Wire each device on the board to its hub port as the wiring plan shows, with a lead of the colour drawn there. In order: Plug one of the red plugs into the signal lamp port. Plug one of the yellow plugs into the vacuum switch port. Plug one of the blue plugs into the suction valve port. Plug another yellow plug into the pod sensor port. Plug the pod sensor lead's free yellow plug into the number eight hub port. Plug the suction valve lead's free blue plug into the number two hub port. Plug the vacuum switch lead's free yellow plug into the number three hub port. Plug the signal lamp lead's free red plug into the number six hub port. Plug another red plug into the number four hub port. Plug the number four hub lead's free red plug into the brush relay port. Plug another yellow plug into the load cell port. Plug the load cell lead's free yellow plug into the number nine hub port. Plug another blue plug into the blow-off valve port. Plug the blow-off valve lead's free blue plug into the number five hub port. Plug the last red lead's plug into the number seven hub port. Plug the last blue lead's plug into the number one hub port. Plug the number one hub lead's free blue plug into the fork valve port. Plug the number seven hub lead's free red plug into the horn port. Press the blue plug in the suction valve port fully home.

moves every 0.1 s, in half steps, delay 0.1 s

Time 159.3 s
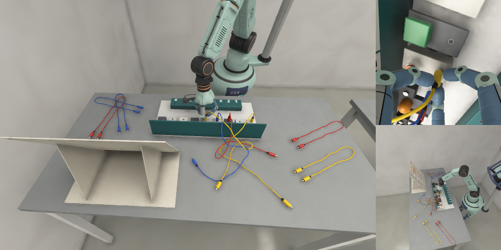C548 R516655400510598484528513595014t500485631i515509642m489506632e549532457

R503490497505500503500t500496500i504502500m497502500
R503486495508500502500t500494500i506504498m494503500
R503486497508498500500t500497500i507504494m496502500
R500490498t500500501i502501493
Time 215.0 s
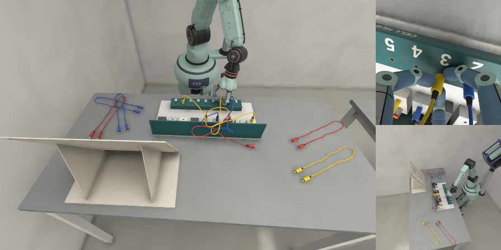C548 R539657429481597484591511461013t500487631i515509641m489508631e526529487

hold
hold
R500502500495502497500
R500504502491502494500
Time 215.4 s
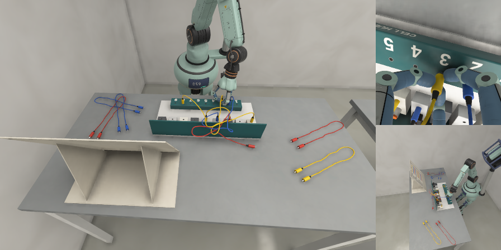C548 R539657429482597484592511462013t500487631i515509641m489508631e526528487

R500506502493500494500
R500510500
R500510500
R500510500i501500501
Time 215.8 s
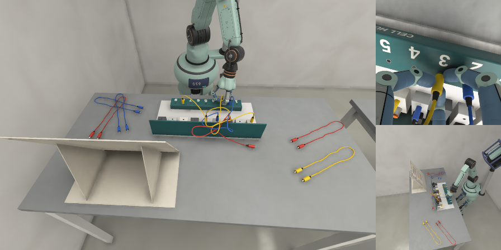C548 R539658429485597479592506461012t500487631i514508640m490507631e525528488

Ri503500503
Ri503500503
Ri504500503
Ri505500503
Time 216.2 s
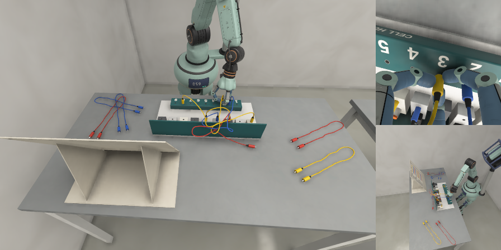C548 R539658429485597479592506461011t500487631i513508640m489507631e525528488

Rt500502499i504500502m503497498
R500504500502500500500t500501500i501500501m501499500
R500498500502502499500t500499500i501501500m499500500
R498488500507502497500t500497500i503502500m497501500
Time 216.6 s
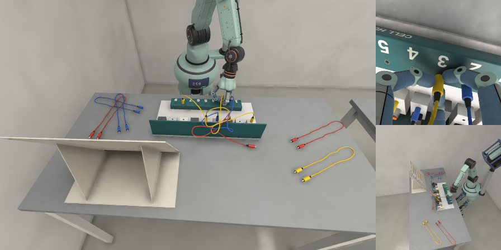C548 R539658429486597480592506461012t500487631i513508640m489507631e525528488

R498476500512500494500t500495500i504503499m496502499
R498468500514500493500t500493501i507504496m494503500
R499470498514500493500t500497501i504502495
R500480498510500494500i501500495m498501501
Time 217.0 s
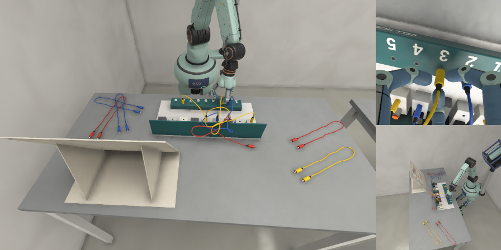C548 R539652429490599490592505461025t500480632i519511636m483510631e523526490

Rt500501501i499499497m500499501
Ri498499498m501499501
hold
Rt500504500i495497499m504498500
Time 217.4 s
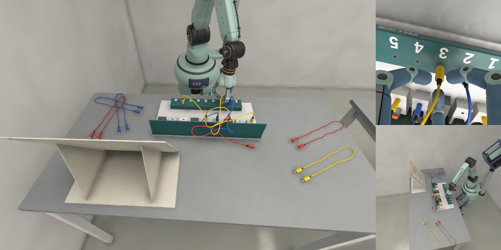C548 R539651429492599491592504461023t500481633i518510633m483510632e522526490

R501500496m504498500
R504500493501502502500t500504500i495497500m504498500
Rt500504500i496497500m504498500
Rt500504500i496497500m504497500
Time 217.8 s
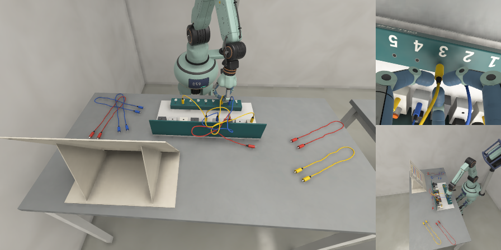C548 R540651428491599492592506460013t500486632i513507633m487508633e523527489

R500502502t500504500i495497500m504497500
R499506504t500504500i495497500m504497500
R497510503t500504500i495497500m505498500
R497514505t500501500i498499499m502499499
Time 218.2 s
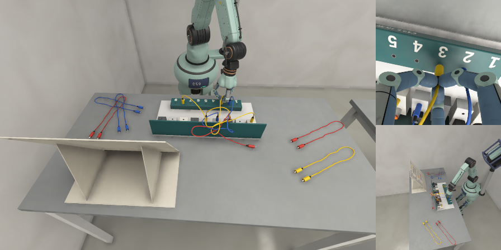C548 R540652429490599492592506460004t500490633i508504633m491505633e523527489

R497516505t500505497i492496494m507496495
R498518501t500508494i488493491m512494491
R500516500t500510493i487492489m514493489
R500514500i487492490
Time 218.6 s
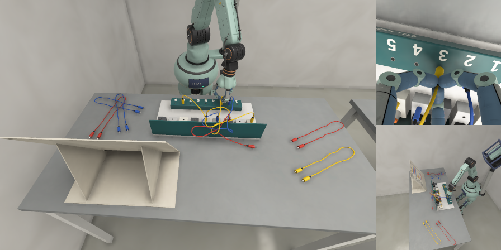C548 R539654429491599492592506460003t500490632i507505632m491505633e523527488

hold
hold
R500504500t500508495i489493492m512494492
R500496500t500495504i502501502m499501502
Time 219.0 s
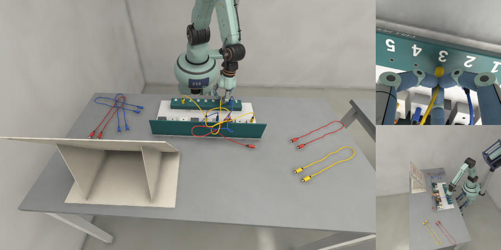C548 R539654430491599492592506460003t500490632i507505632m491505633e523527488

R500488500t500478509i520511509m482511509
R502476500t500475510i528516510m474516510
R504458501t500476506i525514508m476514508
R503442503
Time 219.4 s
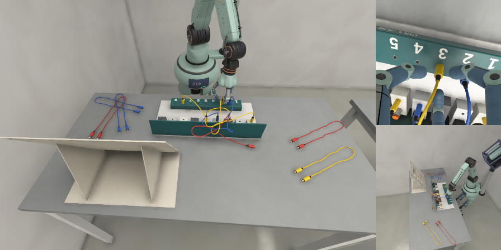C548 R540650430490599492592506460046t500469642i527516642m473516642e523526490

R503430503t500493501i505503501m495503501
R505428503
R503456503
R500486500
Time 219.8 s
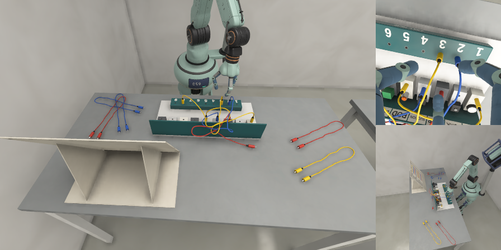C548 R541636430491599492592505460066t500459644i535520643m464520644e520522498

hold
hold
R500482500
R500460500
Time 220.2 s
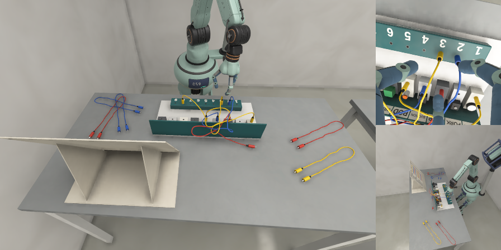C548 R540634430490599492592506460066t500459644i535520643m464520644e519521500

R500442500
R500432500
R500428500
R500430500
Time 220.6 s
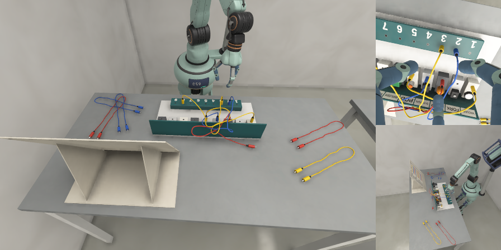C548 R541622430491599492592505460066t500459644i535520643m464521644e517519505

R500442500
R500458500
R500478500
hold
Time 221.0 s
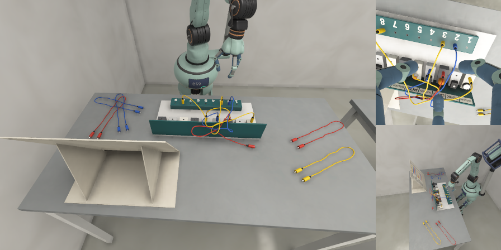C548 R540610430491599492592505460066t500459644i535520643m464521644e515518510

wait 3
B501501500
B502504500
B504509500
B506513500
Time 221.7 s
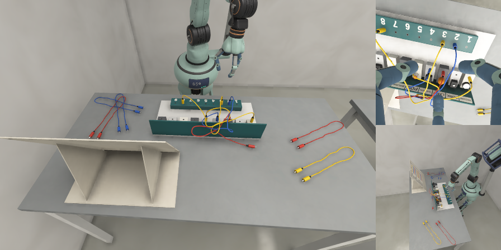C548 R541610430491599492592505460066t500459644i535520643m464521644e516518510

R504500499 B508517500
B510521500
B512524500
B514527500
